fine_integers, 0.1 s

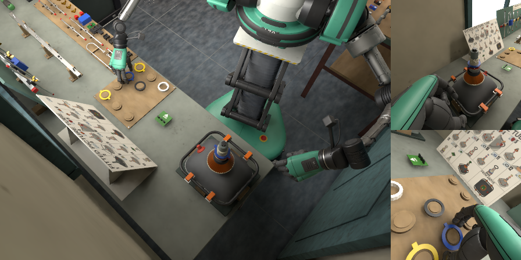R 300 -550 19, -1 10 -99, 98 20 1, 58, tips 15 10 125, 24 83 126, 6 83 125, -10 40 66, -22 39 59. L 512 198 266, -30 -37 -88, -78 62 1, 21, tips 15 -21 125, 15 -72 125, 6 -43 74, -10 -40 66, -21 -39 60. Base. Camera 932 95 1152, -40 -19 -90, -42 91 0
29975,-55021,1861,-19378,-23739,-1110,5812,1504,998,12469,2412,8327,12567,610,8293,12537,-997,4031,6608,-2160,3943,5938,51195,19751,26550,11684,-24066,2870,2145,1502,-2108,12472,1510,-7187,12506,595,-4318,7442,-971,-4042,6612,-2140,-3879,5965,0,0,0

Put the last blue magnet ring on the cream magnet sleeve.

29963,-55016,1874,-19377,-23738,-1108,4826,1504,1489,12469,2412,7835,12567,610,7802,12536,-999,4034,6620,-2115,3945,5874,51209,19754,26540,11683,-24065,2869,2136,1512,-2084,12454,1489,-7185,12501,572,-4334,7381,-974,-4048,6620,-2102,-3928,5925,11,15,4
